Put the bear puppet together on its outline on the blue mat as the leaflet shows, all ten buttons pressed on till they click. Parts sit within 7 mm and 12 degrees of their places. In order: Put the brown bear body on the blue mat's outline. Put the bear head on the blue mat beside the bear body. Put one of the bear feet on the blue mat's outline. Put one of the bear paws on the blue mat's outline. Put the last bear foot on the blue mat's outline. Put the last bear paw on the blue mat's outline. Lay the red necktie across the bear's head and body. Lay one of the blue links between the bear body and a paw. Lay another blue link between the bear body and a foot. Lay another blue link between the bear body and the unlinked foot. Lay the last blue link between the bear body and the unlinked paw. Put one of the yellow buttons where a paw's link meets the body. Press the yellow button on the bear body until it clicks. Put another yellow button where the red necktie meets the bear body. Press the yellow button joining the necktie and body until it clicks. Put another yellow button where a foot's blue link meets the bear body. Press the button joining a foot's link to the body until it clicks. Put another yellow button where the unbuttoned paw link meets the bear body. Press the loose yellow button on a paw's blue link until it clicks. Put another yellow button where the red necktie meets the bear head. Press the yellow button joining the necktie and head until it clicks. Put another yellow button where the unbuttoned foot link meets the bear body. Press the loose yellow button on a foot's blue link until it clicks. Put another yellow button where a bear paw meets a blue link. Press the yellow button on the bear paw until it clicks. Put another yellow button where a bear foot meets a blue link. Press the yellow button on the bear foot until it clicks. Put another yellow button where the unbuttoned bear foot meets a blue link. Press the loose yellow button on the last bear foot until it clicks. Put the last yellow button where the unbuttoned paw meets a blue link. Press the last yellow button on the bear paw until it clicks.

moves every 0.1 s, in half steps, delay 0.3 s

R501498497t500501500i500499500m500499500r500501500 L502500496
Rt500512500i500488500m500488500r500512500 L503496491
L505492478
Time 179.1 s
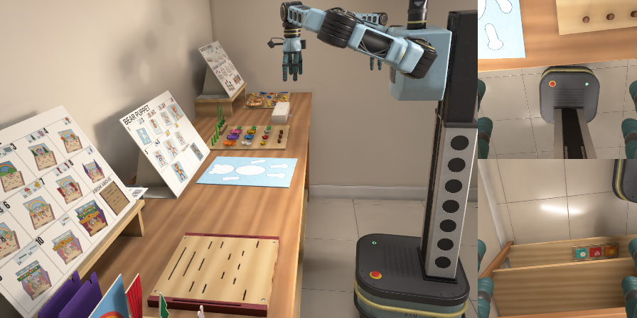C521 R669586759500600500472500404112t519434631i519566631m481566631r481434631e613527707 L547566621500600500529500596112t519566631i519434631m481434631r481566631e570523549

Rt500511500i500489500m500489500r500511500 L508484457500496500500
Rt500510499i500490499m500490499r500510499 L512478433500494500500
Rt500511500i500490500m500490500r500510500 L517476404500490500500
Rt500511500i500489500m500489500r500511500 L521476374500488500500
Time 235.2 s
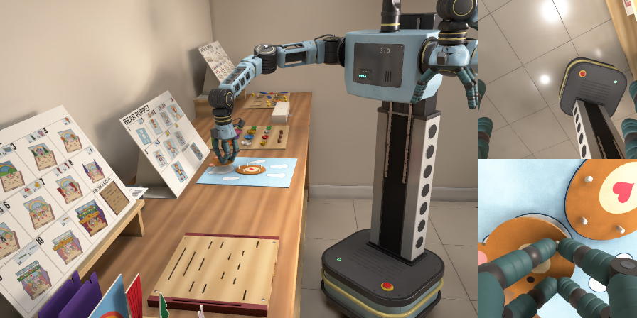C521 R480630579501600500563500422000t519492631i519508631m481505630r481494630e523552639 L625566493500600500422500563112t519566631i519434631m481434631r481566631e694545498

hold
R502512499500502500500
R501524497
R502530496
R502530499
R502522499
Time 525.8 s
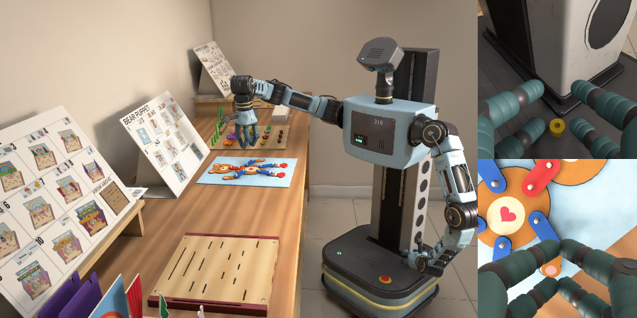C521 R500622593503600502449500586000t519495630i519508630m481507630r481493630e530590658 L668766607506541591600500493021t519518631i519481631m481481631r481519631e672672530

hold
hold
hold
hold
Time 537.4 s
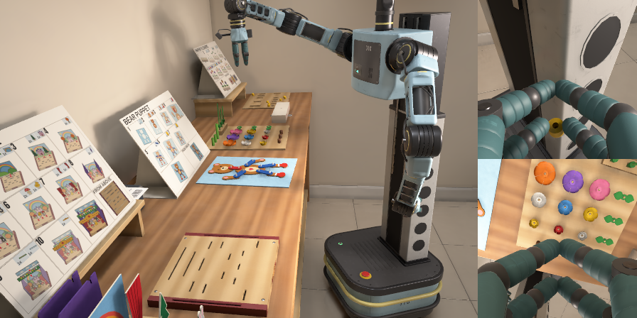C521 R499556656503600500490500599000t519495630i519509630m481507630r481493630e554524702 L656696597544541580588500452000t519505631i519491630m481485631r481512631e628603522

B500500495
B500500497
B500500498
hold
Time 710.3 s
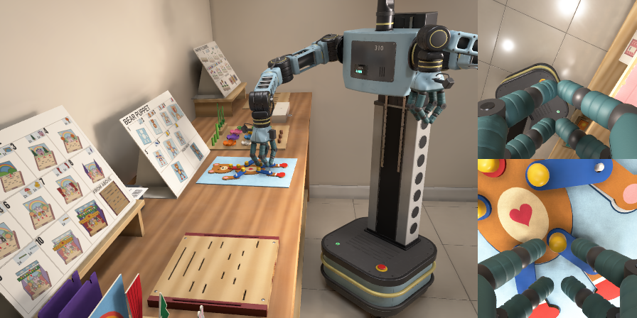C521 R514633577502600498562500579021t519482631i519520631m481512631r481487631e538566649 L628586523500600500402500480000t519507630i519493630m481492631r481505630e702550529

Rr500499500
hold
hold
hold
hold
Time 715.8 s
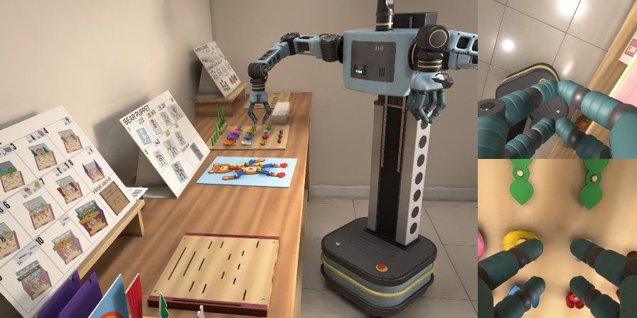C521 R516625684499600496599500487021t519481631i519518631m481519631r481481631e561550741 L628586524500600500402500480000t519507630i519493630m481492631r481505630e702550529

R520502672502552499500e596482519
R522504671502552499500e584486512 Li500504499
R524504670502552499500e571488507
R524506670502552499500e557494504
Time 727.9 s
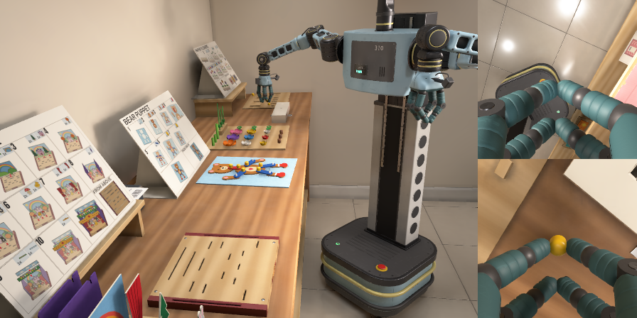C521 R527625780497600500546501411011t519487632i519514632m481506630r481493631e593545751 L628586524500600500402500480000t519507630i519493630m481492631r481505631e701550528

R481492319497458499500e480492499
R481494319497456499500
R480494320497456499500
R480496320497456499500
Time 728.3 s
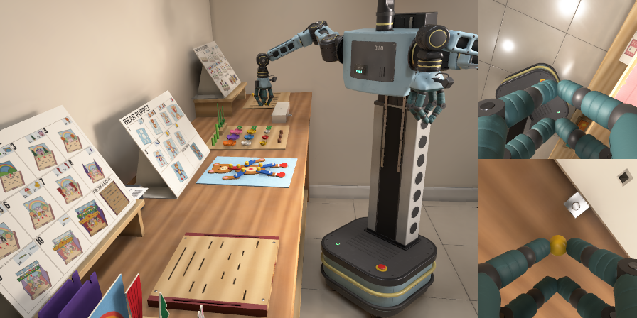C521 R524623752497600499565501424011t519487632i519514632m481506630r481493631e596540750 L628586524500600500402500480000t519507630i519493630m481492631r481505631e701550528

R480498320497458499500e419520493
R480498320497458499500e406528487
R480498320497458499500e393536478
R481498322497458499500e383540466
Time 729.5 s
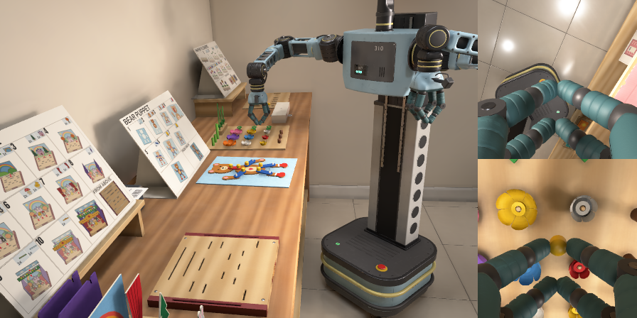C521 R514623666500600498599500486011t519487632i519514632m481506630r481493631e552553735 L628586524500600500402500480000t519507630i519494631m481492631r481505630e701550528

R481506322498458501500
R480506325497458502500
R480508325497458502500
R480510328497462502500 Li500503498
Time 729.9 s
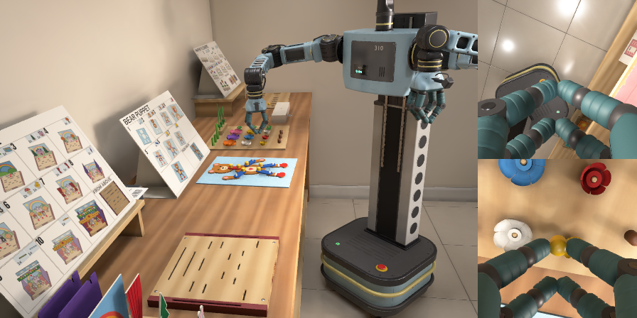C521 R511624637501600498600499509011t519487632i519514632m481506630r481493631e535560713 L628586524500600500402500480000t519507630i519494631m481492631r481505630e702550529

R482512343498470504500
R486514364498482504500
R489514398498490504500 Li500503499
R491512430
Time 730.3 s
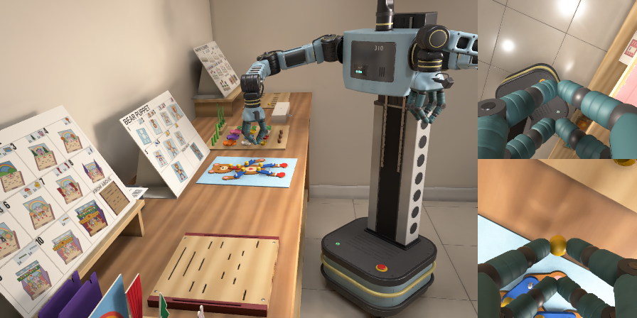C521 R507625608502600498595498531011t519487632i519514632m481506630r481493631e529564686 L628586524500600500402500480000t519507630i519493630m481492631r481505630e702550529

R493508459
hold
R496502493
Lr500496499
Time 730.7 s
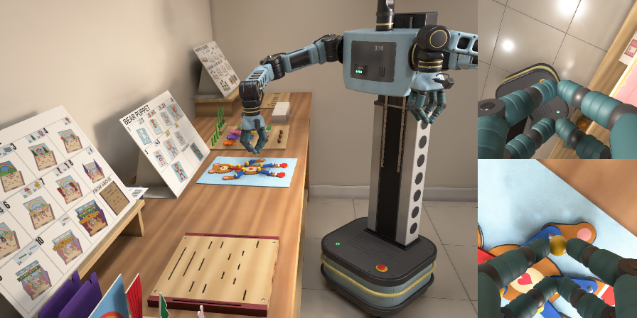C521 R506627591502600498593499537011t519487632i519514632m481506630r481493631e531565666 L628586523500600500402500480000t519507630i519493630m481492631r481505630e702550529

hold
hold
hold
hold
hold
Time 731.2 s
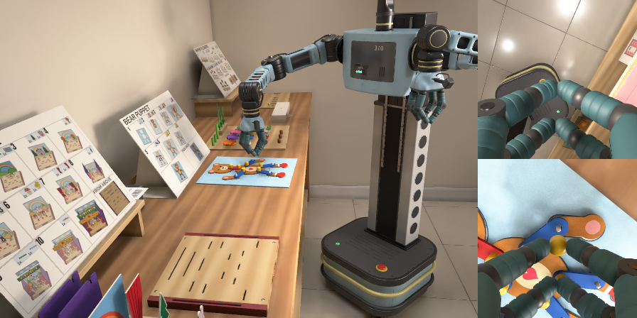C521 R505628589501600497593500537011t519487632i519514632m481506630r481493631e532566662 L628586523500600500402500480000t519507630i519493630m481492631r481505631e702550529

R502500506
hold
Li500504498
R500498504
R500498504
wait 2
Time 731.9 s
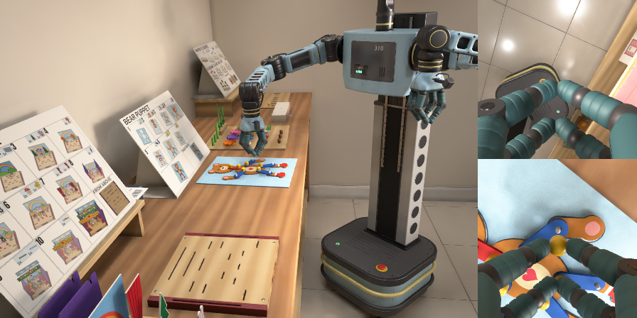C521 R505628590501600497593500537011t519487632i519514632m481506630r481493631e532566663 L628586524500600500402500480000t519507630i519493630m481492631r481505631e702550529

R499502503 Lr500497498
R500506504
R500510504
R500514504
R500514504
R500514504 Li500503499
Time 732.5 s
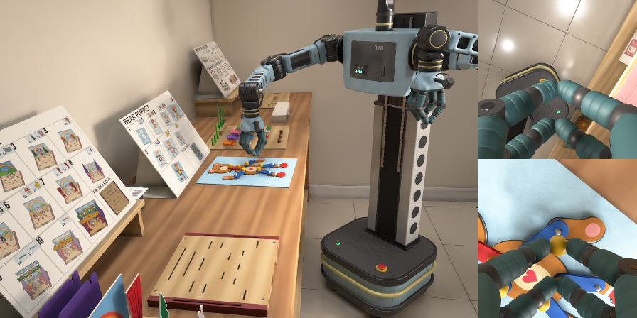C521 R505628590501600497593500537011t519487632i519514632m481506630r481493631e532566663 L628586523500600500402500480000t519507630i519494630m481492631r481505630e702550529

R502514503
R501514502
R501514502
R499514503
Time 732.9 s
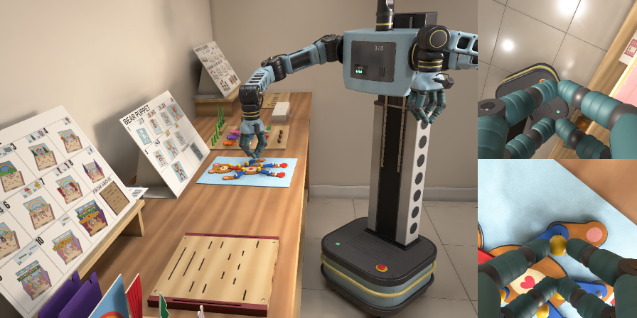C521 R505631590501600497593500537011t519487632i519514632m481506630r481493631e532567663 L628586523500600500402500480000t519507630i519493630m481492631r481505630e702550529

R499512503
R499510503
R501508502
hold
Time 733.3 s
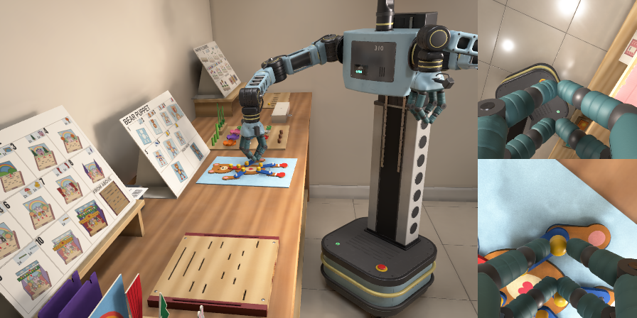C521 R505633590501600497593500537011t519487632i519514632m481506630r481493631e533568663 L628586523500600500402500480000t519507630i519493630m481492631r481505630e702550529

hold
Li500504499
hold
hold
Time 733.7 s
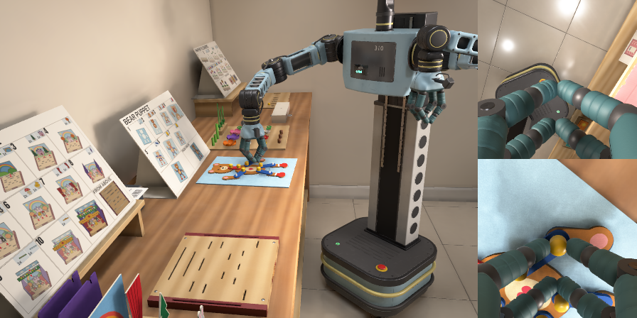C521 R505635590501600497593500537011t519487632i519514632m481506630r481493631e533568663 L628586523500600500402500480000t519507630i519493630m481492631r481505630e702550529

Rt500503499i500494498m500497499r500503499
R502496503t500501500i500499500m500499500r500501500
R502492503t500498500i500502500m500502500r500498500
R502488503t500496500i500504500m500504500r500496500
R501484502t500493500i500506500m500509500r500491500
R501482502t500495499i500505499m500509500r500491500
R501484502t500498499i500501499m500508500
Ri500498499
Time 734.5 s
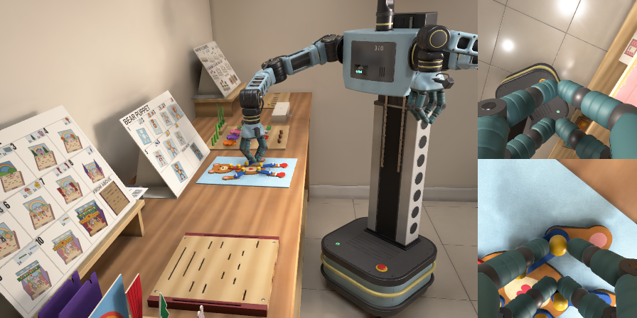C521 R505634590501600497593500537015t519485632i519516632m481508631r481491631e533568663 L628586523500600500402500480000t519507630i519494631m481492631r481505630e702550529

Rt500501500
hold
hold
R500498504t500505500i500495500m500496500r500505500
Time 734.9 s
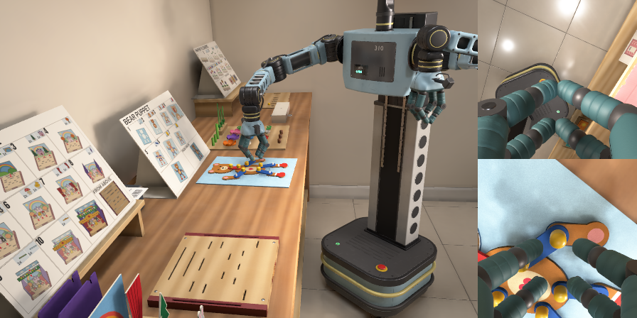C521 R505632590501600497593500537022t519481631i519520631m481517631r481483631e532567663 L628586523500600500402500480000t519507630i519494631m481492631r481505630e702550529

hold
Rt500505500i500495500
R501502502t500505500i500495500m500496500r500505500 Li500503498
R501504502t500505500i500495500m500496500r500505500
R501508502t500505500i500495500m500496500r500505500
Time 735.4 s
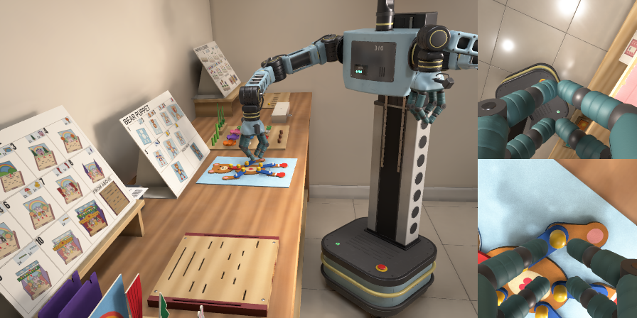C521 R505631591501600497593500537013t519486631i519515631m481515631r481486631e532567663 L628586523500600500402500480000t519507630i519494631m481492631r481505630e702550529

R501512502t500505500i500495500m500496500r500505500 Lr500496499
R501514502t500505500i500495500m500496500r500505500
R499512503i500495500m500496500r500504500
R500510504m500496500
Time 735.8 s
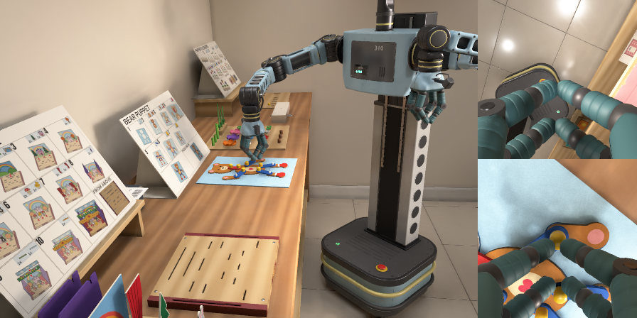C521 R505632590501600497593500537002t519491631i519509631m481511631r481491631e532567663 L628586523500600500402500480000t519507630i519493630m481492631r481505630e702550529

Ri500497499m500499500r500502499
Rt500507497i500490496m500492497r500509496
R499500503t500512494i500484492m500486493r500516492
R499494503t500514493i500481490m500482491r500519490
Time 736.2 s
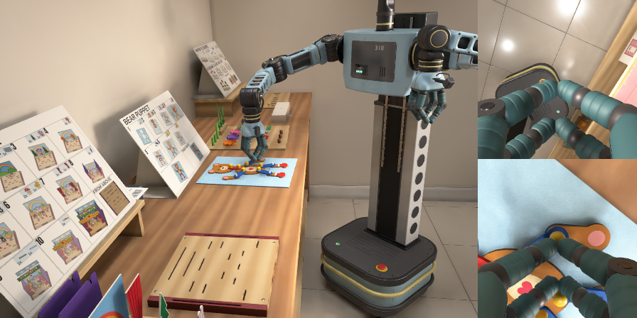C521 R506633590501600497593500537000t519493632i519507632m481508631r481494632e533568663 L628586524500600500402500480000t519507630i519493630m481492631r481505631e702550529

R499492503m500483491
hold
Rt500510496i500485493m500486493r500514493
Rt500507497i500488494m500490495r500510495
Rt500508496i500487493m500488494r500512494
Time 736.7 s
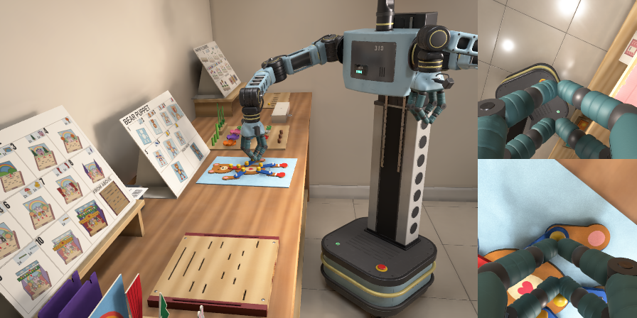C521 R505633590501600498593500537000t519495631i519506631m481507631r481496631e532568663 L628586523500600500402500480000t519507630i519493630m481492631r481505631e702550529

Rt500509496i500485493m500487494r500513493
Rt500507496i500488494m500489494r500511494
R501496502t500499498i500497497m500498497r500501497
R501494502t500489500i500508500m500508500r500490500
R501492502t500487500i500512500m500511500r500486500 Lr500497498
R502490503t500489501m500510501
R502490503r500492501
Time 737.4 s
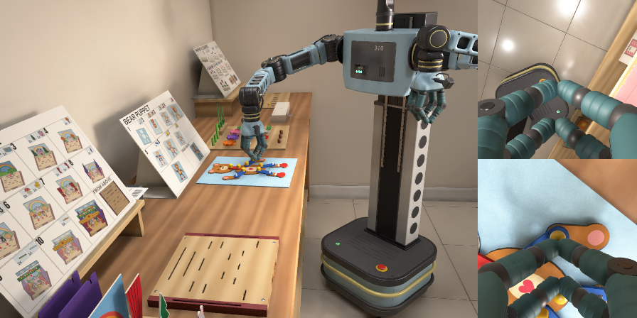C521 R505632590501600497593500537000t519495630i519506631m481507631r481496631e532567663 L628586523500600500402500480000t519507630i519493630m481492631r481505631e702550529

R502490503
hold
hold
hold
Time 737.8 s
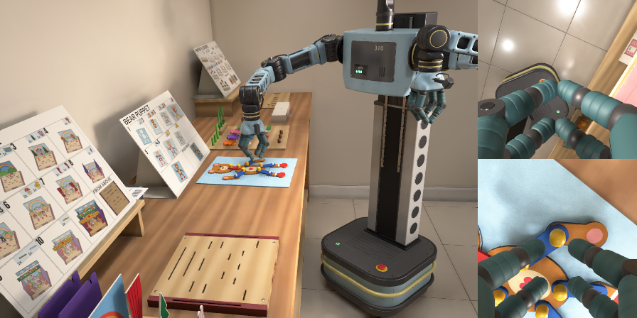C521 R505631590501600497593500537019t519482631i519517631m481517631r481483631e532567663 L628586523500600500402500480000t519507630i519493630m481492631r481505630e702550529

hold
B496498500
B487493500
R500498504500500500500 B477489500
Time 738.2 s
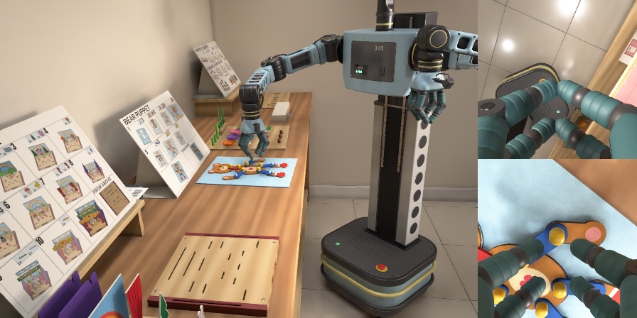C521 R506630590501600497593500537021t519482631i519518631m481518631r481482631e532567664 L628586523500600500402500480000t519507630i519493630m481492631r481505630e702550529

B475488500
B484492499
hold
hold
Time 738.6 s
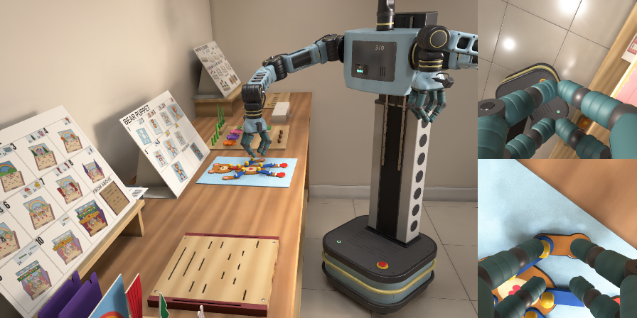C521 R509630597501600498593500537021t519482631i519518631m481518631r481482631e535567669 L631586530500600500402500480000t519507630i519493630m481492631r481505630e705550534

hold
hold
hold
hold
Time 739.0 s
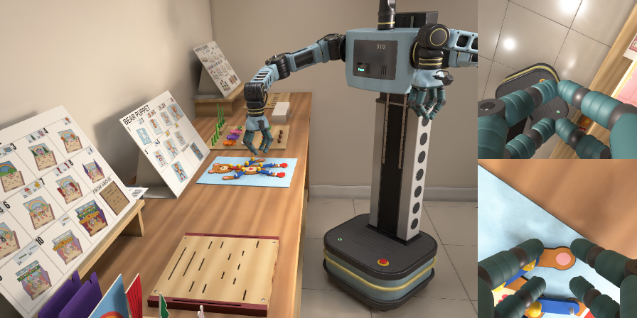C521 R510631599501600498593500537021t519482631i519518631m481518631r481482631e537567672 L632586532500600501402501480000t519507630i519493630m481492631r481505630e706550537

hold
hold
R501496513
R504488533 Li500504499
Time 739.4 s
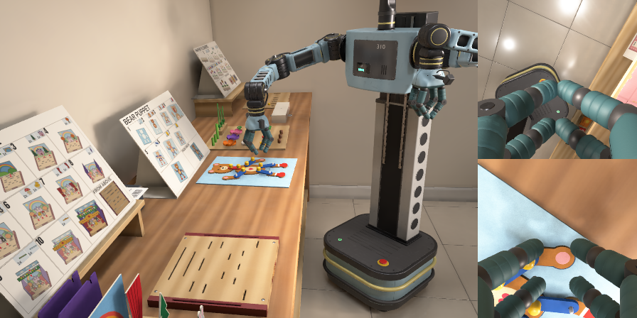C521 R510630600501600497593500537021t519482631i519518631m481518631r481482631e537567672 L633586533500600500402500480000t519507630i519493630m481492631r481505630e706550537

R510480563500502500500
R511476591500506500500
R514476622500512500500
R517476648499516498500
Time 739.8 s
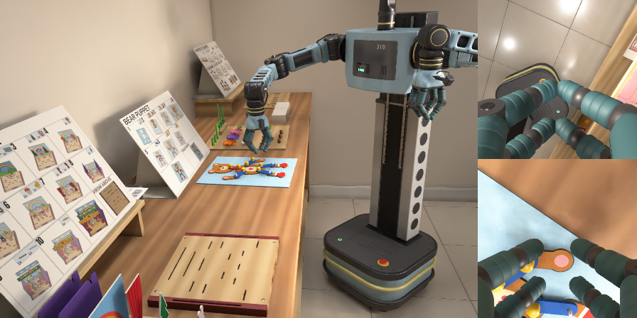C521 R510629602501600497593500537021t519481631i519518631m481518631r481482631e536566674 L632586532500600500402500480000t519507630i519493630m481492631r481505630e706550537

R521482665501520497500
R522488674501522497500
R521494677503522498500
R522498678503522498500
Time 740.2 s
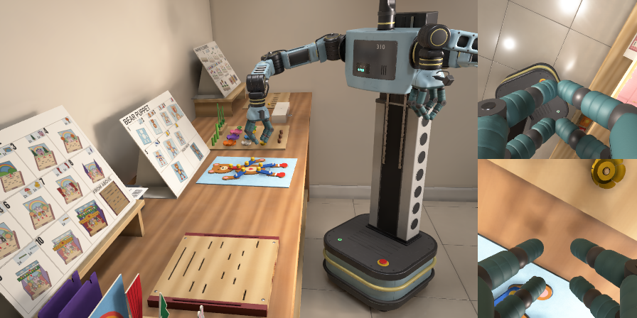C521 R512626621500600497595501531021t519481631i519518631m481518631r481482631e534565693 L632586532500600501402500480000t519507630i519494631m481492631r481505630e706550537

R522500678503524498500
R524500677501524497500
R523498676501524497500
R523498676501524497500
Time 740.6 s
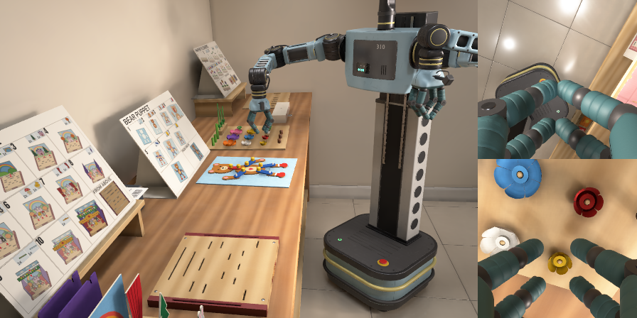C521 R515625649499600497598501519021t519481631i519518631m481518631r481482631e539562719 L632586533500600500402500480000t519507630i519494631m481492631r481505630e706550537

R523498676502524499500
R521498677502524499500
R522498678502524499500e620448568 Li500503498
R521498677502524499500e618454555
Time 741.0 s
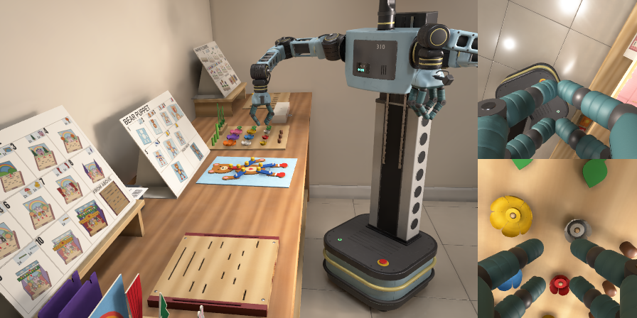C521 R518625677500600496600501506021t519481631i519518631m481518631r481482631e554554741 L632586533500600500402500480000t519507630i519494631m481492631r481505630e706550537

R523500676502524499500e611458540
R524500675502524499500e601464528 Lr500496499
R523502676502522499500e594470520
R523500676502522499500e582478514
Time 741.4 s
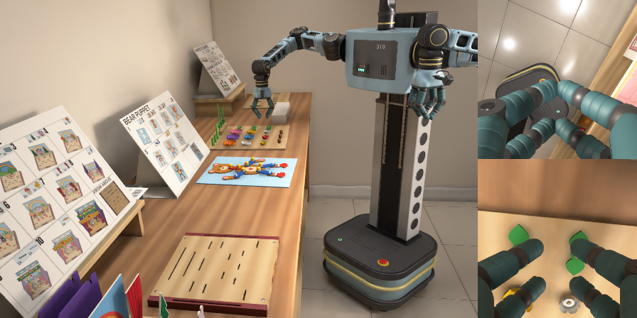C521 R521625705499600496600500492021t519481631i519518631m481518631r481482631e573545754 L632586533500600500402500480000t519507630i519493630m481492631r481505630e706550537

R522502674502522499500e568488509
R522502674503524501500
R523504673501524502500
R524504675503524501500
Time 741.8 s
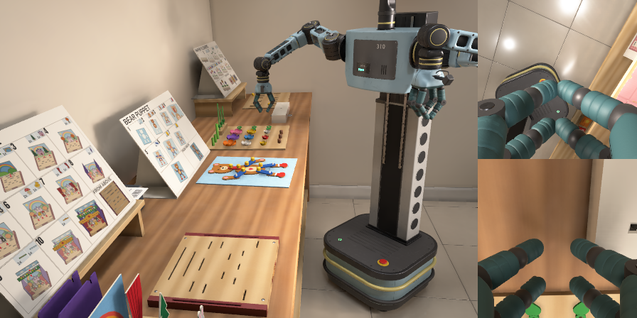C521 R524625733500600496598500480021t519481631i519518631m481518631r481482631e589540758 L632586533500600500402500480000t519507630i519493630m481492631r481505631e706550537

R524506675502524499500e514514503
R522506674502524499500e498524504
R520508672503522501500e486532504
R519510671503520501500e471540502
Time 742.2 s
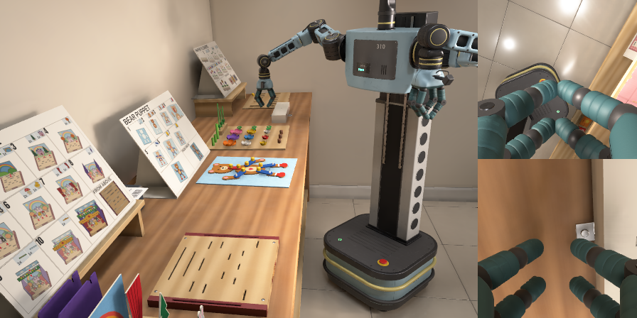C521 R527626761499600496594500467021t519481631i519518631m481518631r481482631e597539759 L632586533500600500402500480000t519507630i519493630m481492631r481505631e706550537

R519514655503516501500
R516516632
R512514599
R508512571
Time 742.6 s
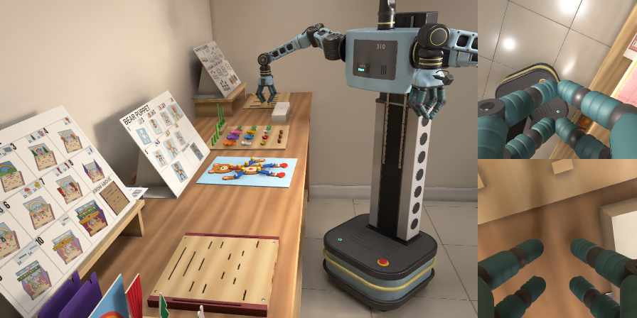C521 R530627789499600496590499456021t519481631i519518631m481518631r481482631e596544760 L632586533500600500402500480000t519507630i519493630m481492631r481505631e706550537

R504508543
R500504522
hold
R499500503
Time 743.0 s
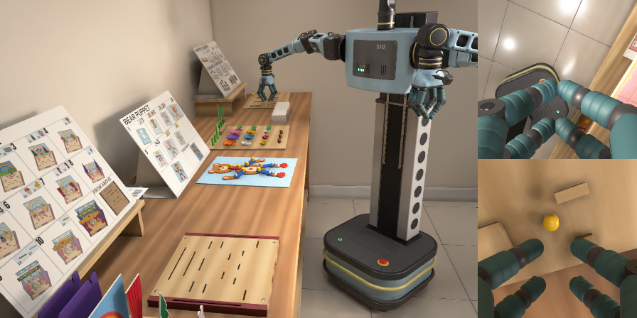C521 R532630806499600496588499453021t519481631i519518631m481518631r481482631e588551759 L632586533500600500402500480000t519507630i519493630m481492631r481505631e706550537

Lr500497498
hold
hold
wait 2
R502498496
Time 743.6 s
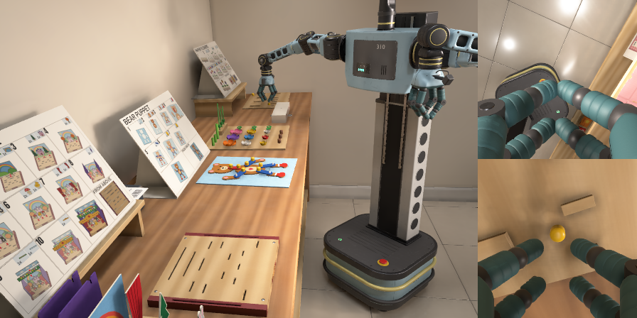C521 R532630808499600497588500453021t519481631i519518631m481518631r481482631e585552759 L632586533500600500402500480000t519507630i519493630m481492631r481505630e706550537

hold
R502498496
R501498497 Li500504499
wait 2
R501512502
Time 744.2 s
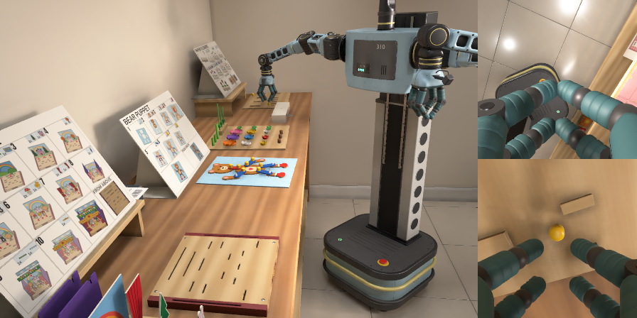C521 R532630807499600497588500453021t519481631i519518631m481518631r481482631e586552759 L632586533500600500402500480000t519507630i519493630m481492631r481505630e706550537

R501524502500502500500
R501532502
R501532502
R501524502
R503518501
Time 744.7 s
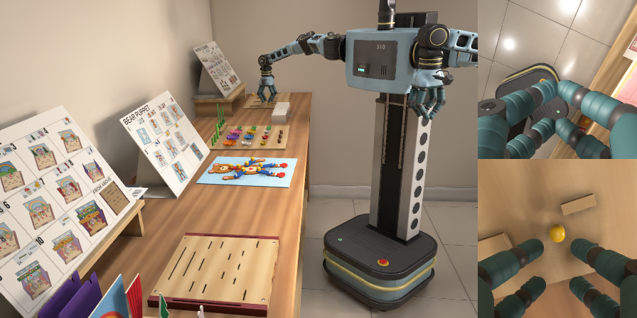C521 R532632807499600497588500453021t519481631i519518631m481518631r481482631e585553758 L632586533500600500402500480000t519507630i519494631m481492631r481505630e706550537

hold
hold
hold
hold
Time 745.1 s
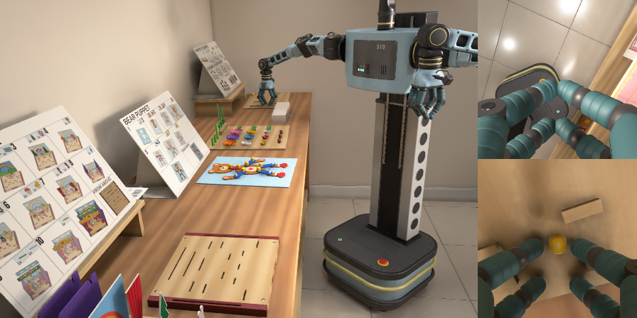C521 R532637808499600497588500452021t519481631i519518631m481518631r481482631e583555758 L632586533500600500402500480000t519507630i519494631m481492631r481505630e706550537

Rt500504500i500496500m500495500r500505500
R503500501
Rt500505500r500506500
R503502501t500505500i500495500m500495500r500506500
Rt500506500i500496500m500495500r500505500
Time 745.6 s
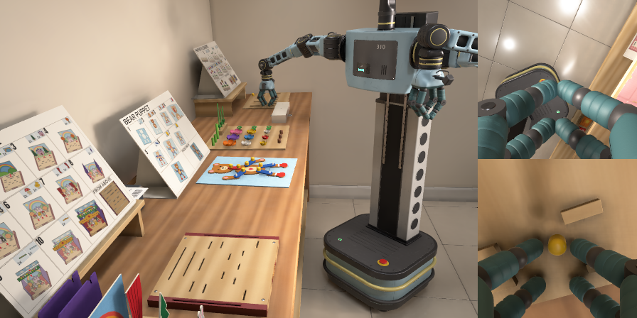C521 R532637808499600498588500452020t519481631i519518631m481518631r481482631e583555758 L632586533500600500402500480000t519507630i519494631m481492631r481505630e706550537

Rt500506500i500496500r500506500
Rt500502499i500500501m500495500r500506500
Rm500495500r500505500 Lr500496499
Rm500495500
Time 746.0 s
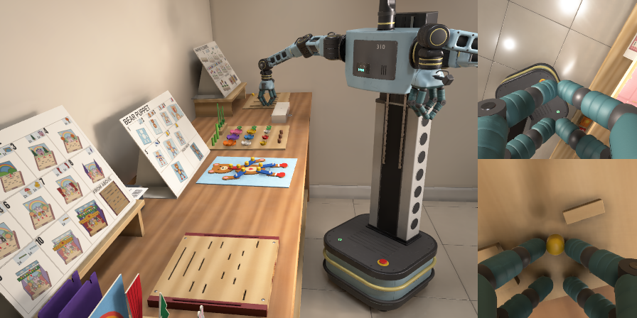C521 R532637808499600498588500452013t519483632i519513631m481512631r481489631e583555758 L632586533500600500402500480000t519507630i519494631m481492631r481505630e706550537

Rt500504499i500496499m500498499r500503499
R503500501t500506498i500493497m500495497r500506496 Li500503498
R503496501
R503486501r500506497
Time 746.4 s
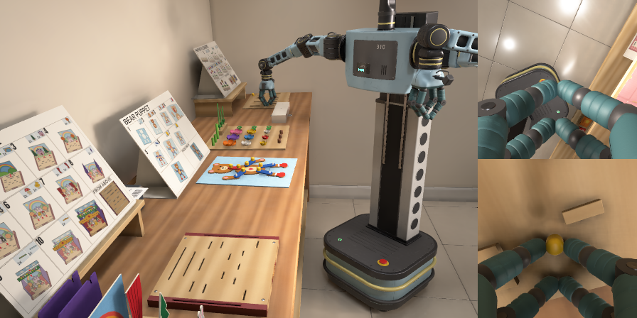C521 R532637808499600498588500452012t519484631i519512631m481508631r481494632e583556758 L632586533500600500402500480000t519507630i519494631m481492631r481505631e706550537

R502476499i500494498
R502468499 Li500503499
R502468499
R502476499
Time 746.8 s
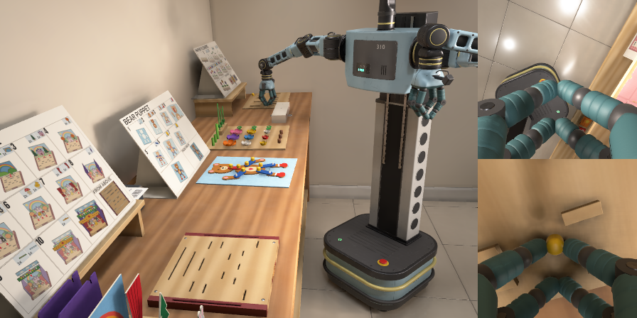C521 R532636808499600498588500452011t519485631i519512631m481507630r481495630e583555758 L632586533500600500402500480000t519507630i519493630m481492631r481505631e706550537

hold
hold
hold
Lr500497498
